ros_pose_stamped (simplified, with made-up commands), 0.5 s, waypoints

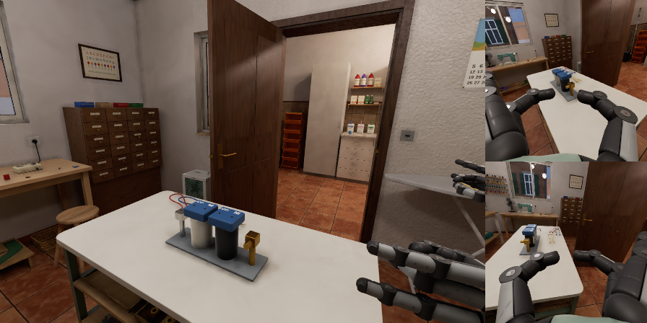R 483 -216 336, 98 18 1, 18 -97 17, 19, tips 0 -19 129, 23 103 129, 0 18 130, -23 103 129. L 481 223 335, 99 -17 0, -17 -97 -17, 31, tips 0 26 129, 23 -103 129, 0 -24 131, -23 -103 129. Base. Camera 424 564 521, 74 -62 -25, -64 -77 2
right_pose: {position: {x: 0.4835, y: -0.2162, z: 0.3362}, orientation: {x: -0.695, y: -0.122, z: -0.709, w: 0.005}}
right_gripper: {position: 0.0188}
right_thumb: {thumb_x: 0.0000, thumb_y: -0.0189, thumb_z: 0.1291}
right_index: {index_x: 0.0230, index_y: 0.1026, index_z: 0.1291}
right_middle: {middle_x: 0.0000, middle_y: 0.0177, middle_z: 0.1304}
right_ring: {ring_x: -0.0230, ring_y: 0.1026, ring_z: 0.1292}
left_pose: {position: {x: 0.4810, y: 0.2231, z: 0.3347}, orientation: {x: -0.696, y: 0.121, z: -0.707, w: 0.000}}
left_gripper: {position: 0.0314}
left_thumb: {thumb_x: 0.0000, thumb_y: 0.0255, thumb_z: 0.1291}
left_index: {index_x: 0.0230, index_y: -0.1026, index_z: 0.1288}
left_middle: {middle_x: 0.0000, middle_y: -0.0236, middle_z: 0.1308}
left_ring: {ring_x: -0.0230, ring_y: -0.1026, ring_z: 0.1288}
base: {forward: 0.0000, left: 0.0000, turn_left: 0.000}

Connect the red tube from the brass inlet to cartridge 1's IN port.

right_pose: {position: {x: 0.4832, y: -0.2158, z: 0.3364}, orientation: {x: -0.694, y: -0.123, z: -0.709, w: 0.005}}
right_gripper: {position: 0.0190}
right_thumb: {thumb_x: 0.0000, thumb_y: -0.0190, thumb_z: 0.1291}
right_index: {index_x: 0.0230, index_y: 0.1028, index_z: 0.1295}
right_middle: {middle_x: 0.0000, middle_y: 0.0180, middle_z: 0.1312}
right_ring: {ring_x: -0.0230, ring_y: 0.1028, ring_z: 0.1295}
left_pose: {position: {x: 0.4809, y: 0.2235, z: 0.3347}, orientation: {x: -0.696, y: 0.121, z: -0.707, w: 0.000}}
left_gripper: {position: 0.0317}
left_thumb: {thumb_x: 0.0000, thumb_y: 0.0258, thumb_z: 0.1295}
left_index: {index_x: 0.0230, index_y: -0.1035, index_z: 0.1292}
left_middle: {middle_x: 0.0000, middle_y: -0.0244, middle_z: 0.1311}
left_ring: {ring_x: -0.0230, ring_y: -0.1035, ring_z: 0.1292}
base: {forward: 0.0044, left: -0.0349, turn_left: 0.057}
